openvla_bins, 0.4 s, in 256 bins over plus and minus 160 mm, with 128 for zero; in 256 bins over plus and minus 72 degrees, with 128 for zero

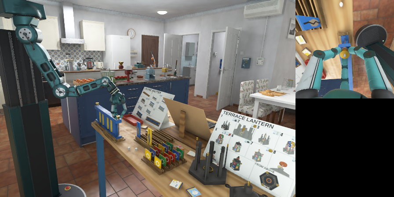R -199 117 1178, -1 97 25, -100 -1 0, 23, tips 0 -20 153, 17 10 153, -17 10 153. Base. Camera 589, 2 -97 -25

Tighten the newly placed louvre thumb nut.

128 128 128 127 195 146 9 128 136 122 116 120 120 139 121 121 128 128 128
